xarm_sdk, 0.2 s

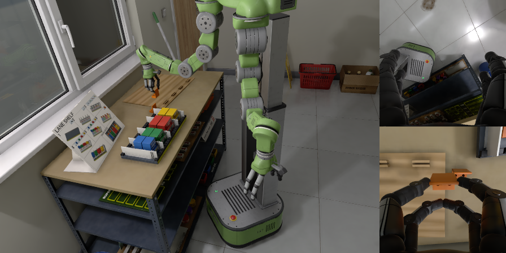R 379 -518 142, -6 6 -100, 71 70 0, 39, tips 18 -25 146, 18 30 146, -18 5 139, -18 -5 140. L 213 527 143, 0 0 -100, 97 26 0, 126, tips 18 74 147, 18 -74 147, -18 -74 147, -18 74 147. Base. Camera 667 1171 957, -24 -79 -56, -93 35 -10
right.set_servo_cartesian([379.5, -517.8, 141.7, -179.9, -4.7, 134.6])
right.set_gripper_position(263)
right.move_thumb(18.3, -25.4, 146.2)
right.move_index(18.4, 29.6, 146.3)
right.move_middle(-18.4, 5.1, 139.5)
right.move_ring(-18.4, -5.1, 139.6)
left.set_servo_cartesian([212.5, 527.3, 143.5, 179.9, -0.1, 105.1])
left.set_gripper_position(850)
left.move_thumb(18.4, 74.0, 146.6)
left.move_index(18.4, -74.1, 146.5)
left.move_middle(-18.4, -74.1, 146.5)
left.move_ring(-18.4, 74.1, 146.5)
base.move(0.0, 0.0, 0.0)

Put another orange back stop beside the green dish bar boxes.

right.set_servo_cartesian([411.8, -455.9, 144.1, -180.2, -5.3, 136.0])
right.set_gripper_position(162)
right.move_thumb(18.3, 5.6, 133.2)
right.move_index(18.4, -15.4, 125.3)
right.move_middle(-18.4, -12.9, 129.4)
right.move_ring(-18.4, 13.4, 129.1)
left.set_servo_cartesian([212.5, 527.3, 143.6, 179.8, 0.0, 105.1])
base.move(0.0, -0.1, 0.0)
